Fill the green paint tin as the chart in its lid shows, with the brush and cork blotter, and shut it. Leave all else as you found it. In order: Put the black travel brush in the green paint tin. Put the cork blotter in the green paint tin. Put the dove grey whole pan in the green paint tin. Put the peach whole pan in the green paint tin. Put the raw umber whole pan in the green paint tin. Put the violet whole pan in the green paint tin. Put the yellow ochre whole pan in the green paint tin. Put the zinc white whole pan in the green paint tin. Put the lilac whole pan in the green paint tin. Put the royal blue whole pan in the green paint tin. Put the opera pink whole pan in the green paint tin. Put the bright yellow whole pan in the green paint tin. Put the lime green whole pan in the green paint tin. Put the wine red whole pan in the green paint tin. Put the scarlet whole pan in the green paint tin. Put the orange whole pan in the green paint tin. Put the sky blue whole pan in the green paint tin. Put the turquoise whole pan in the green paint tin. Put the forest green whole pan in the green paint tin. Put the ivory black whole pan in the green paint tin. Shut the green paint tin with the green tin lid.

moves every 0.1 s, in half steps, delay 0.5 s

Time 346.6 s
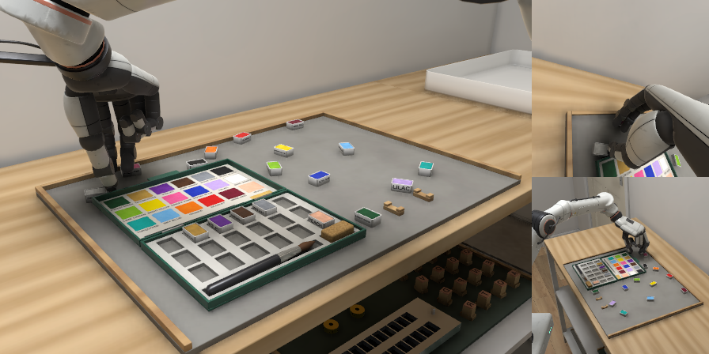C524 R444575422505600505501495600030t521541676i534592678m509592678r486557594l469556585e541498348

R489492493
R497484492500500502500
R503480468497500508500
R503478446495500512500
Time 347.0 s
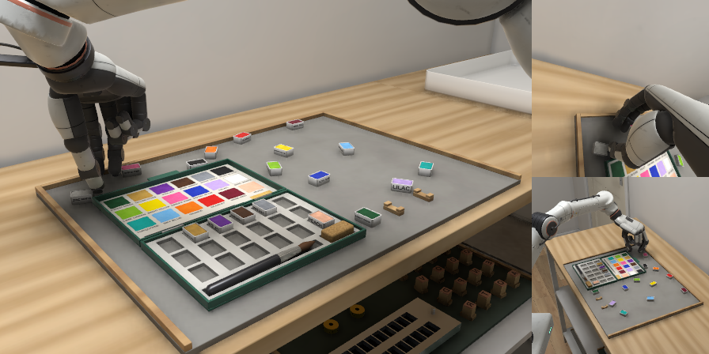C524 R439575420506600505501495600030t521541676i534592678m509592678r486557594l469556585e538501348

R504482457
R503492484
R502500498498500500500
hold
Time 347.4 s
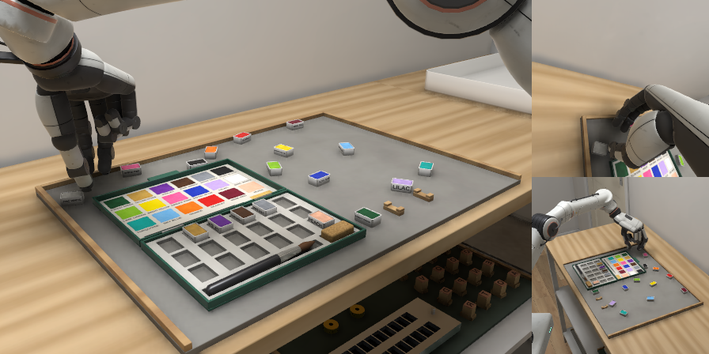C524 R436574419505600505501495600030t521541676i534592678m509592678r486557594l469556585e535504348

hold
R500502498500512500500
R498510498500524500500
R498520498500518500500
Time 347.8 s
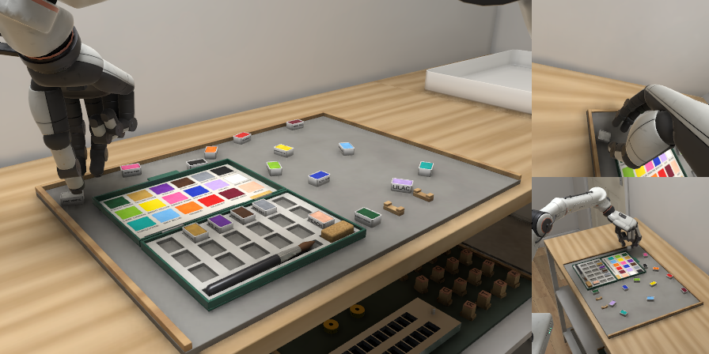C524 R436571411500600503501497600030t521541676i534592678m509592678r486557594l469556585e540498344

R502524500t500502500i500498500m500498500
R504522498t501503499i499498499m500498499r500500499l501500499
R502516498t500502500i500497500m500498500r500500501l501500500
R502506500t500506500i500495500m500495500r500500501
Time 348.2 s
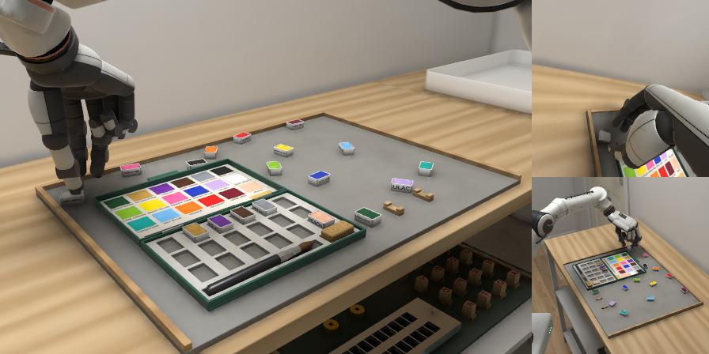C524 R436572411499600502507498600030t521541676i534592678m509592678r486557594l469556585e539499344

R502500500t500508501r500500501
Rt500503500i500495500m500495500
Rt500504500i500495500m500495500
Rt500501499i499498499m500499499r500500499
